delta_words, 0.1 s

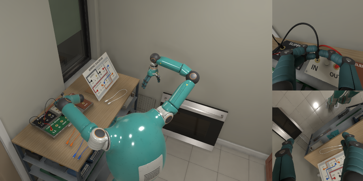R 189 1057 1351, 0 100 0, -85 0 -53, 126, tips 0 -75 146, 12 74 147, -12 74 147. L -571 1267 1301, -89 42 19, 22 2 98, 4, tips 0 11 130, 12 -9 130, -12 -11 131. Base. Camera 1386, 4 64 76, 100 -7 0

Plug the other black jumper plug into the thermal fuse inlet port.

R right 0 L left 13 down 21 away 6 tipaway 2 tipleft 8 close 3t500482486i500512493m500517490 B500500500
